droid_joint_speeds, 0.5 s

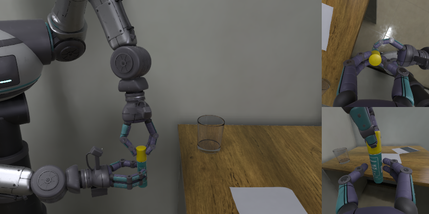R joints 48 -9 101 54 -4 -17 -40, 352 225 900, 24 97 0, 97 -24 0, 25, tips 0 -19 95, 8 18 96, -8 18 96. L joints 144 1 -11 115 33 -18 37, 352 229 946, 26 -3 -97, -22 -97 -3, 13, tips 0 13 96, 8 -12 97, -8 -11 96. Torso joints 328. Camera 820 -6 1257, -79 47 -39, 51 86 1

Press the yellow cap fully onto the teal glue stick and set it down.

[-0.03, 0.21, -0.01, 0.31, 0.00, 0.10, 0.01, 0.40, 0.000, -0.025, 0.002, 0.000, 0.026, 0.001, 0.000, 0.026, 0.001, -0.04, 0.12, -0.11, -0.11, -0.07, -0.06, -0.08, 1.00, 0.000, 0.000, 0.000, 0.000, 0.000, 0.000, 0.000, 0.000, 0.000, 0.000]
